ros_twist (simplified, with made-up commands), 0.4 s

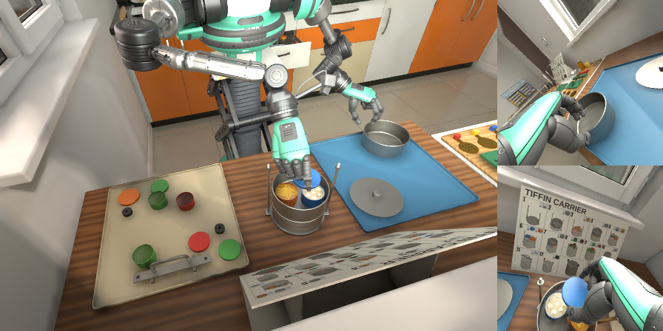R 639 -75 179, 14 26 -96, 92 -40 2, 39, tips 15 9 124, 15 84 125, 6 43 72, -10 41 64, -22 39 58. L 429 279 91, 24 24 -94, -67 -66 -34, 29, tips 15 -25 125, 23 -69 126, 7 -69 125, -10 -40 66, -22 -39 59. Base. Camera 987 -325 624, -68 22 -70, 35 94 -5

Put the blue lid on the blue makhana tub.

right_twist: {linear: {x: -0.016, y: 0.066, z: -0.079}, angular: {x: 0.00, y: 0.00, z: 0.00}}
right_gripper: {position: 0.036}
right_thumb: {thumb_x: 0.000, thumb_y: 0.000, thumb_z: 0.000}
right_index: {index_x: 0.000, index_y: 0.000, index_z: 0.000}
right_middle: {middle_x: 0.000, middle_y: 0.000, middle_z: 0.000}
right_ring: {ring_x: 0.000, ring_y: 0.000, ring_z: 0.000}
right_little: {little_x: 0.000, little_y: 0.000, little_z: 0.000}
left_twist: {linear: {x: 0.000, y: 0.000, z: 0.000}, angular: {x: 0.00, y: 0.00, z: 0.00}}
left_gripper: {position: 0.029}
left_thumb: {thumb_x: 0.000, thumb_y: 0.000, thumb_z: 0.000}
left_index: {index_x: 0.000, index_y: 0.000, index_z: 0.000}
left_middle: {middle_x: 0.000, middle_y: 0.000, middle_z: 0.000}
left_ring: {ring_x: 0.000, ring_y: 0.000, ring_z: 0.000}
left_little: {little_x: 0.000, little_y: 0.000, little_z: 0.000}
cmd_vel: {linear: {x: 0.000, y: 0.000}, angular: {z: 0.000}}
